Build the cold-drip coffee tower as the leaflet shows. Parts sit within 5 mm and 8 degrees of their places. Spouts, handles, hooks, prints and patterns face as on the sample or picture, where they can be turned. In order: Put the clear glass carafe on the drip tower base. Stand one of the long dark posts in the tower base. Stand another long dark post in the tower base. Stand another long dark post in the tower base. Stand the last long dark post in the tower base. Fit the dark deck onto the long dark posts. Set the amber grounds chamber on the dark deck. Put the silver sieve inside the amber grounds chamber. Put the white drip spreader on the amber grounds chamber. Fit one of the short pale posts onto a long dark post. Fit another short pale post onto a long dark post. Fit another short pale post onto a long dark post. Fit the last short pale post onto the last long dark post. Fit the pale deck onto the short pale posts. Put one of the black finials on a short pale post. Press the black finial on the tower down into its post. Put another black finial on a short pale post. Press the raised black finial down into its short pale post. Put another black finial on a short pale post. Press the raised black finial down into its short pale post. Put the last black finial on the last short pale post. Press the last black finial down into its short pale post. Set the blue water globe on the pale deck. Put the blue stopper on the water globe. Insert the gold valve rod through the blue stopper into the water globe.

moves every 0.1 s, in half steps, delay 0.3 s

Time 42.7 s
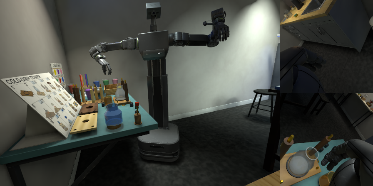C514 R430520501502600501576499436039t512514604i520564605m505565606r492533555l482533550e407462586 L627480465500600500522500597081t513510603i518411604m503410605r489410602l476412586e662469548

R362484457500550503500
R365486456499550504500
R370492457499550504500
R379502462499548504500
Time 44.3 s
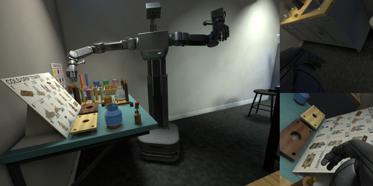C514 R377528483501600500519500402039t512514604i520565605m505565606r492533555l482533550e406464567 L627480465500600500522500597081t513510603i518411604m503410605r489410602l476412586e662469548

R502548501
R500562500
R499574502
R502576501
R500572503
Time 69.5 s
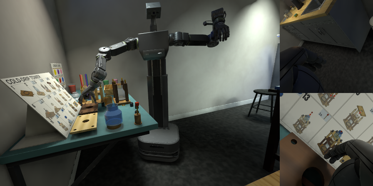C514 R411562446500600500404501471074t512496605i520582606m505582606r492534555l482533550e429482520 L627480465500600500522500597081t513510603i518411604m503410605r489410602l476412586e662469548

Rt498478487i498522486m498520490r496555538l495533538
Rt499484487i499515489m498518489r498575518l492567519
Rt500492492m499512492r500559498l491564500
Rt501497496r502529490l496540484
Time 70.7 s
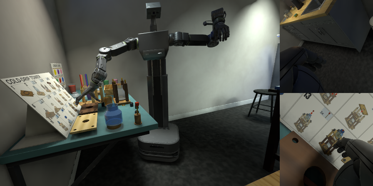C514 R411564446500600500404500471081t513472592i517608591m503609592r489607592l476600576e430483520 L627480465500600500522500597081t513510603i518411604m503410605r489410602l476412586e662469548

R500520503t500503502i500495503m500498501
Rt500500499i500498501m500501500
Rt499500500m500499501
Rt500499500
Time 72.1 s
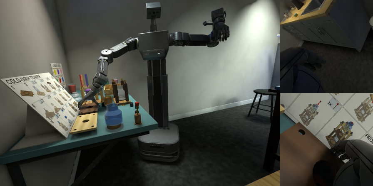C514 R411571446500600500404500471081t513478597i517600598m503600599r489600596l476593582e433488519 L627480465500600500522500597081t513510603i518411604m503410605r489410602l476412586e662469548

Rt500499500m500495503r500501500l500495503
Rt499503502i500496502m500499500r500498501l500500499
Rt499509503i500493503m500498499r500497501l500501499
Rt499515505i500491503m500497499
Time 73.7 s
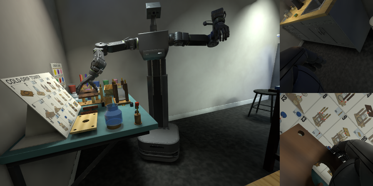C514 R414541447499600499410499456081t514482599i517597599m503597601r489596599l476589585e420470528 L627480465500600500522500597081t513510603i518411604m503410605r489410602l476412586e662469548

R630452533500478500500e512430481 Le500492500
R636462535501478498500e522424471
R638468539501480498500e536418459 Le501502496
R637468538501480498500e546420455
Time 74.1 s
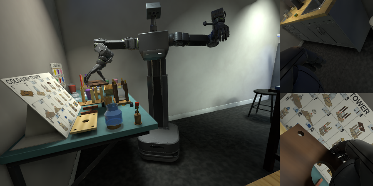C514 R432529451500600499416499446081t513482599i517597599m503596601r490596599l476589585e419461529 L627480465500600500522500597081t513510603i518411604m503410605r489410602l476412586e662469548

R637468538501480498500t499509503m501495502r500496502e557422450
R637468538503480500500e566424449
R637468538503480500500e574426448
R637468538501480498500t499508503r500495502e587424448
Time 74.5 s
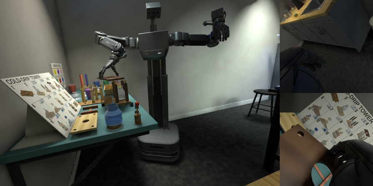C514 R451524456500600499422499438081t512481599i517596600m503596601r490596599l476589585e423451524 L627480465500600500522500597081t513510603i518411604m503410605r489410602l476412586e662469548

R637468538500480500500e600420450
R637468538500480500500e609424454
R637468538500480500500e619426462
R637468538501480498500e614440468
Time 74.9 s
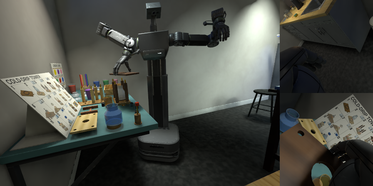C514 R473519461500600499429500429081t513481599i517596600m504596602r489596599l476589585e433439516 L627480465500600500522500597081t513510603i518411604m503410605r489410602l476412586e662469548

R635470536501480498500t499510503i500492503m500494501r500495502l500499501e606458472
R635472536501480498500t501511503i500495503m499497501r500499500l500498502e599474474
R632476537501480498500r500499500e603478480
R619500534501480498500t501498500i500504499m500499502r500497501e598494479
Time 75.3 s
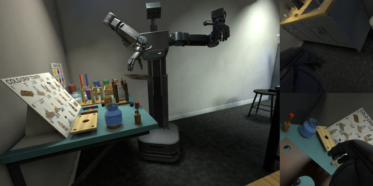C514 R496514466500600499437499422081t512488602i517590602m504592603r489592601l476589585e451427510 L627480465500600500522500597081t513510603i518411604m503410605r489410602l476412586e662469548

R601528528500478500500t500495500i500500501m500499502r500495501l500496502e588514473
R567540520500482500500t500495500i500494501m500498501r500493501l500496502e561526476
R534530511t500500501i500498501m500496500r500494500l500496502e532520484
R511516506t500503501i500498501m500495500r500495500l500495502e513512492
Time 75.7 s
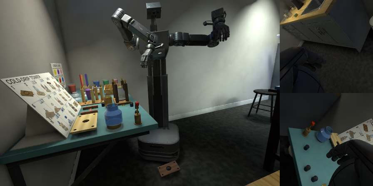C514 R516512472500600499446500416081t513493603i517589604m503590604r489589602l476586587e468423506 L627480465500600500522500597081t513510603i518411604m503410605r489410602l476412586e662469548

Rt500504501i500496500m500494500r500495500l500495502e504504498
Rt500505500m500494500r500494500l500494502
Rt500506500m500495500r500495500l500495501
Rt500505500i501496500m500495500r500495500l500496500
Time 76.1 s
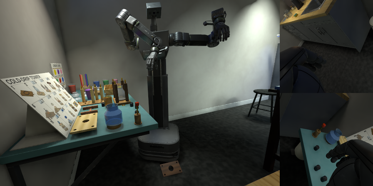C514 R523517473500600500452500412081t513492604i517586605m504585605r490582602l477578591e475426503 L627480465500600500522500597081t513510603i518411604m503410605r489410602l476412586e662469548

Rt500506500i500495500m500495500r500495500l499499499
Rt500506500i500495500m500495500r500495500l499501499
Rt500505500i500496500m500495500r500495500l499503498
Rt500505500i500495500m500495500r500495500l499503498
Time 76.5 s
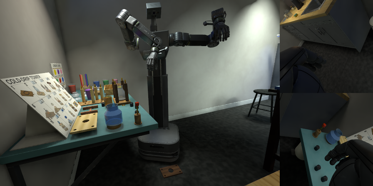C514 R523517473500600500452500412067t513498604i518578605m504579605r490575602l478569593e475426503 L627480465500600500522500597081t513510603i518411604m503410605r489410602l476412586e662469548

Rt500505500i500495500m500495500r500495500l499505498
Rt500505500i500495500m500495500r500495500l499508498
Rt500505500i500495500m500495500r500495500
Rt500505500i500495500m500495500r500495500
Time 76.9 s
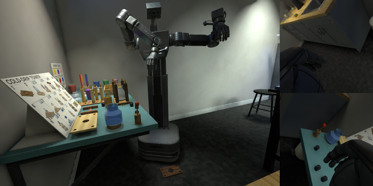C514 R523517473500600500452500412055t513505604i517572605m504572605r490569602l477568594e475426503 L627480465500600500522500597081t513510603i518411604m503410605r489410602l476412586e662469548

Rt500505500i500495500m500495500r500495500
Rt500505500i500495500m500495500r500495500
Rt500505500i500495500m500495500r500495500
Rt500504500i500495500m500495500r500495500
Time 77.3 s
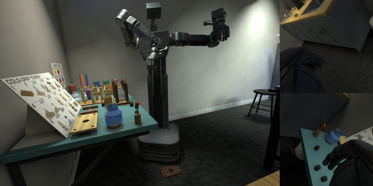C514 R523517473500600500452500412043t513511604i517566605m504566605r490563602l476575592e475426503 L627480465500600500522500597081t513510603i518411604m503410605r489410602l476412586e662469548

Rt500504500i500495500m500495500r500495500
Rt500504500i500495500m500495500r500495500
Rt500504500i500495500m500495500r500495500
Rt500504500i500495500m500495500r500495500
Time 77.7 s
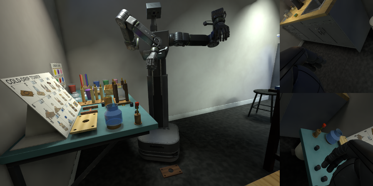C514 R523517473500600500452500412032t513516604i517560605m504560605r490557602l476576592e475426503 L627480465500600500522500597081t513510603i518411604m503410605r489410602l476412586e662469548

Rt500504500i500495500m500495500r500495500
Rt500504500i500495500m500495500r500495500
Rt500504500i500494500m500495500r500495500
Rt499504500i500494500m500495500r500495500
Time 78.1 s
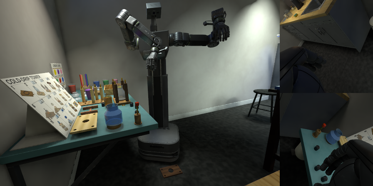C514 R523517473500600500452500412020t513521604i517553605m504553605r490550602l476576592e475426503 L627480465500600500522500597081t513510603i518411604m503410605r489410602l476412586e662469548

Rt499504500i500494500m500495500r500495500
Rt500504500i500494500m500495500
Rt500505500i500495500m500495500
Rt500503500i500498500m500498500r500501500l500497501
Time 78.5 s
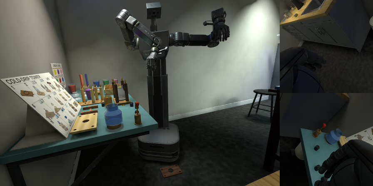C514 R523517473500600500452500412009t512526605i517547606m504547605r490544602l476576592e475426503 L627480465500600500522500597081t513510603i518411604m503410605r489410602l476412586e662469548

R498498503502500497500t500496500i500511500m500510500r500515501l501482501
R498498503505502494500t500489500i500517501m500516500r499516501l501489500
R496498502511502486500t500484500i500520500m500519500r500520500l500499499
R496500499515504476500t500482500i500521499m500519500r500517499l500511499
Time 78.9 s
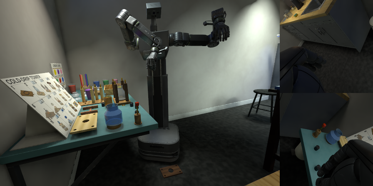C514 R523517473500600500452500412002t513529605i517543606m504544605r490543602l476574592e475426503 L627480465500600500522500597081t513510603i518411604m503410605r489410602l476412586e662469548

R494500498520504470500t500481500i500520499m500518500r500518499l500514498
R493500500524504465500t500481500i500519499m500519500r500519499l500514496
R493500500525504464500t500482499i500515500m500519500r500518500l500514495e414546505
R493500500526506462500t500482496i500517496m500519497r500516498l500514493
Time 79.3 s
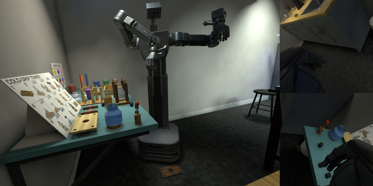C514 R523517473511599507451512414048t513509605i517570606m504569605r489569602l477573592e468428503 L627480465500600500522500597081t513510603i518411604m503410605r489410602l476412586e662469548

R491500498526506462500t500483493i500517493m500518494r500516495l500514491
R492500497525506464500t500483491i500517490m500518490r500519490l499514489
R494500498520504470500t498487492i500515491m500513492
R494502501515504476500i500511493
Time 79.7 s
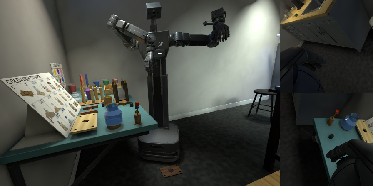C514 R523517473528594519453531417081t513490603i518589604m504590604r489589602l477588585e458433504 L627480465500600500522500597081t513510603i518411604m503410605r489410602l476412586e662469548

R496500502509502484500t500496497i500508494l499504496
Ri501506495l499503496
Ri501504495
hold
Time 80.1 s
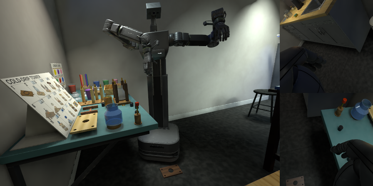C514 R522517473545585528457548423081t511474594i517603597m504605595r489605592l476599577e448440506 L627480465500600500522500597081t513510603i518411604m503410605r489410602l476412586e662469548

hold
Ri500499500
hold
hold
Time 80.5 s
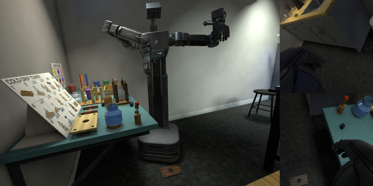C514 R523517473546584529458549424081t512473594i518606593m504606595r489606592l476600576e447440506 L627480465500600500522500597081t513510603i518411604m503410605r489410602l476412586e662469548

hold
R498500503
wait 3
R498498503 B499501500
B496506498
B489514494
B482524490
B476533486
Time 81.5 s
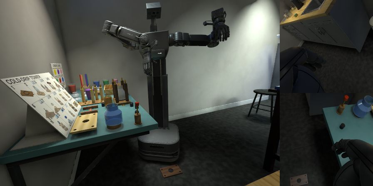C514 R522517473546584529458549424081t512473594i518605594m504606595r489606592l476600576e447440506 L627480465500600500522500597081t513510603i518411604m503410605r489410602l476412586e662469548

B470540483
B466545481
B463549479
B462552478
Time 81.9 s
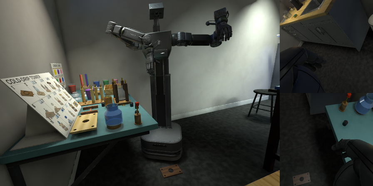C514 R530517479547584528456549425081t512473594i518605594m504606595r489606592l476600576e456440514 L634480468501600500525500597081t513510603i518411604m503410605r489410602l476412586e672469550

B462552479
B464550480
B466546481
B470541482
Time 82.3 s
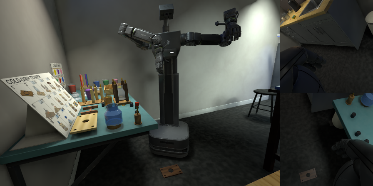C514 R548517490548584525451549428081t512473594i518605594m504606595r489606592l476600576e476440529 L652480472500600500531500595081t513510603i518411604m503410605r489410602l476412586e695469551

B475534485
B481526489
B487516493
B494507497
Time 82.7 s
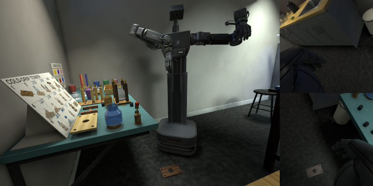C514 R567517499549584522447549431081t512473594i518605594m504606595r489606592l476600576e497440543 L670480475500600500537500593081t513510603i518411604m503410605r489410602l476412586e716469551

hold
hold
hold
hold
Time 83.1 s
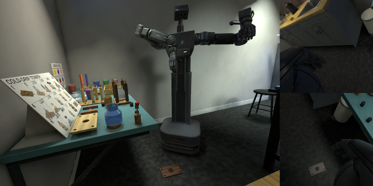C514 R574517502550584521445549432081t512473594i518605594m504606595r489606592l476600576e505440548 L676480476500600500539500592081t513510603i518411604m503410605r489410602l476412586e725469551

hold
hold
hold
hold
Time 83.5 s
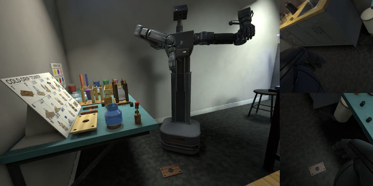C514 R573517502550584521446549432081t512473594i518605594m504606595r489606592l476600576e505440548 L675480476500600500539500592081t513510603i518411604m503410605r489410602l476412586e724469552

Rt501500500
Rt501503502i500497503m500498501r500495502l500502498
Rt503508506i501491507m501493505r500469506l501487509
Rt500513508i502490507m501488508r501436488l504456511
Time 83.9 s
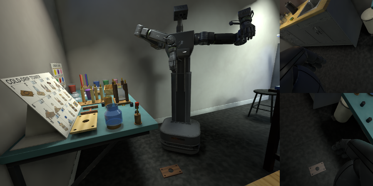C514 R574517502550584521446549432081t512473594i518605594m504606595r489606592l476600576e505440548 L675480476500600500539500592081t513510603i518411604m503410605r489410602l476412586e724469551

Rt501513507i502487507m502487508r502437470l506435490
Rt499509505m501490506r503462461l505448467
Rr502488472
Rl501496480
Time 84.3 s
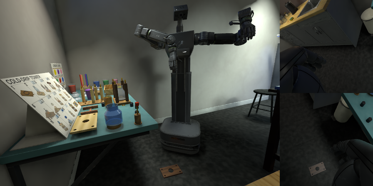C514 R574517502550584521446549432081t514480599i519598600m504600600r488573597l477584586e505440548 L676480476500600500539500592081t513510603i518411604m503410605r489410602l476412586e724469552

Rm500499500r500499495l501500495
Rr500500498l501500498
Rl501500498
R500502503 L500500503
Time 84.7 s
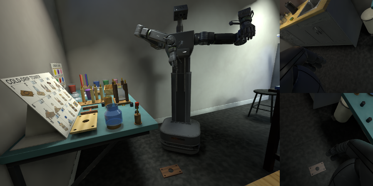C514 R574517502550584521446549432081t513489603i520589604m505590605r492534557l482533554e505440548 L676480476500600500539500592081t513510603i518411604m503410605r489410602l476412586e724469552

R500506503e501508498 L500506503e500508500
R500514503e501516498 L499514504e500516500
R498522503e500526500 L498522503e500524497
R498532503e500534500 L498530503e500532497
R498540503e500542500 L499540502e500542497
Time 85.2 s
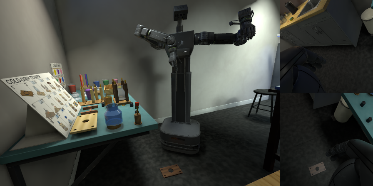C514 R574518502550584521446549432081t513489603i520589604m505589605r492534556l482533550e505441547 L676481476500600500539500592081t513510603i518411604m503410605r489410602l476412586e724470552

R499548502e501550498 L499548502e500548500
R500556503e502556497 L500556503e500552503
R500564503e502560497 L499562504e501556506
R500564503e502562497 L499562504e500558503
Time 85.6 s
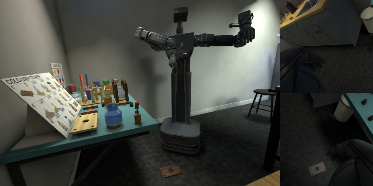C514 R574522502550584521446549432081t513489603i520589604m505589605r492534556l482533550e505445548 L676485476500600500539500592081t513510603i518411604m503410605r489410602l476412586e724474552

R499560502e501562498 L498560503e500558500
R499558502e500560500 L498558503e500558497
R499558502e500560500 L498558503e500560497
R498562503e501562498 L499560502e500562500
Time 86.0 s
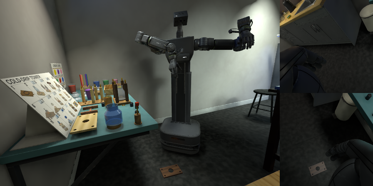C514 R574532502550584521445549432081t513489603i520589604m505589605r492534556l482533550e506455547 L676495476500600500539500592081t513510603i518411604m503410605r489410602l476412586e725483552

R500558503e501560498 L499556502e500558500
R500556503e501558498 L499556502e500556500
R500552503e500556500 L500552503e500554500
R498554503e500556500 L499554504e500556500
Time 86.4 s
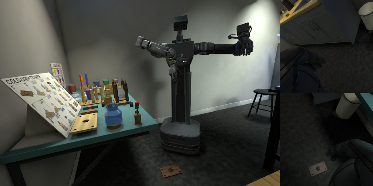C514 R574542502550584521446549432081t513489603i520589604m505589605r492534556l482533550e506464547 L676505476500600500539500592081t513510603i518411604m503410605r489410602l476412586e725493552

R498554503e500556500 L499554504e500556500
R499554502e500556500 L498552503e500556497
R499556502e501558498 L499554502e500556497
R499556502e501558498 L499554502e500556497
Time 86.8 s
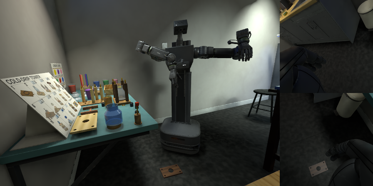C514 R574551502550584521446549432081t513489603i520589604m505589605r492534556l482533550e506473547 L676514476500600500539500592081t513510603i518411604m503410605r489410602l476412586e725502552

R499554502e501556498 L499554502e500554500
R500550503e500552500 L499550502e501552498
R500552503e501554498 L500552503e500554500
R500550503e500552500 L499550504e501552498
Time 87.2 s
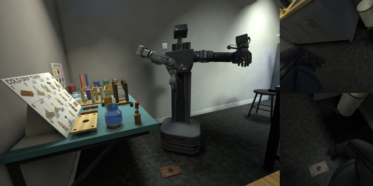C514 R574560502550584521446549432081t513489603i520589604m505589605r492534556l482533550e505483547 L676523476500600500539500592081t513510603i518411604m503410605r489410602l476412586e725511552

R499554502e500556500 L499554504e500556500
R499554502e500556500 L498554503e500556497
R499554502e500556500 L499552502e500556497
R499556502e500558500 L499554502e500556497
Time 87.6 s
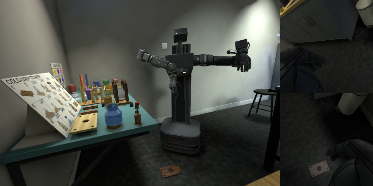C514 R574568502550584521446549432081t513489603i520589604m505589605r492534556l482533550e506491547 L676531476500600500539500592081t513510603i518411604m503410605r489410602l476412586e725519552

R499558502e500560500 L499556502e500556500
R499560502e500560500 L499560502e500558500
R499558502e500560500 L499558502e500560500
R500558503e501560498 L499558502e500560500
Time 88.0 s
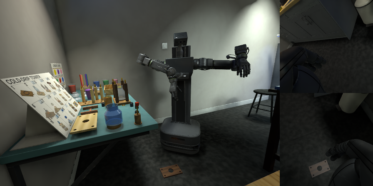C514 R574577502550584521446549432081t513489603i520589604m505589605r492534556l482533550e506500547 L676540476500600500539500592081t513510603i518411604m503410605r489410602l476412586e725528552

R500554503e500556500 L500552503e498558499
R500554503e500556500 L500552503e500554500
R499554502e500556500 L500554503e500556500
R499554502e500556500 L498554503e500556500
